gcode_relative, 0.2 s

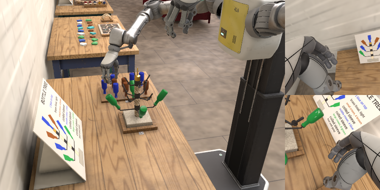R 668 -187 929, -12 -1 -99, 75 66 -10, 44, tips 14 21 134, 26 81 136, 7 81 136, -11 44 71. L 528 383 1345, 7 -16 -98, -91 -42 0, 39, tips 14 -23 134, 26 -78 136, 7 -78 136, -11 -43 71. Base. Camera 825 1168 1577, -20 -85 -48, -97 22 1

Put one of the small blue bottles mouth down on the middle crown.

T1 G91 G1 X-14.5 Y-42.8 Z-10.0 A0.0 B-4.3 C2.2 S43.9
T2 G91 G1 X-0.1 Y-0.8 Z0.3
